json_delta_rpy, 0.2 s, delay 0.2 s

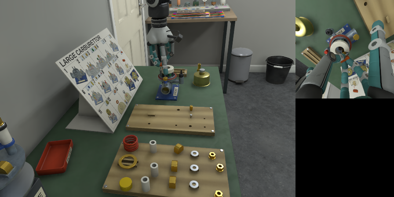R 679 -164 140, 0 0 -100, 95 30 0, 6, tips 0 -11 146, 100 -32 140, 6 9 146, -6 9 147, -100 -32 140. Base. Camera 298 615 492, 44 -74 -51, -88 -47 -7

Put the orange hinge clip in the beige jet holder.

{"arm": {"position": {"x": -6.5, "y": 9.2, "z": 11.6}, "rotation": {"roll": -0.1, "pitch": -0.1, "yaw": -2.9}, "grip": 0.00, "thumb": {"thumb_x": 0.0, "thumb_y": -4.9, "thumb_z": 3.6}, "middle": {"middle_x": 3.3, "middle_y": 3.8, "middle_z": 3.8}, "ring": {"ring_x": -3.0, "ring_y": 3.9, "ring_z": 3.4}}}
